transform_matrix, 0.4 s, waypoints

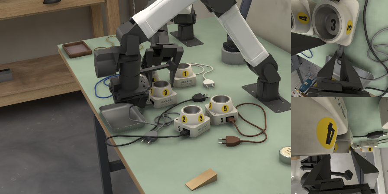R 351 178 857, 22 76 -61, -98 17 -14, 61. L 425 205 824, 1 -37 -93, 2 93 -37, 17. Camera 801 1421 1470, -27 -85 -44, -94 34 -7
right matrix: 0.007 -0.975 0.221 0.351 -0.626 0.168 0.761 0.178 -0.780 -0.143 -0.610 0.857; gripper: 0.061
left matrix: -1.000 0.016 0.008 0.425 0.012 0.927 -0.374 0.205 -0.013 -0.374 -0.927 0.824; gripper: 0.017

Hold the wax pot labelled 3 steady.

right matrix: 0.005 -0.975 0.221 0.351 -0.627 0.169 0.761 0.179 -0.779 -0.143 -0.610 0.857; gripper: 0.051
left matrix: -1.000 0.012 -0.001 0.417 0.011 0.927 -0.374 0.204 -0.003 -0.374 -0.928 0.822; gripper: 0.007
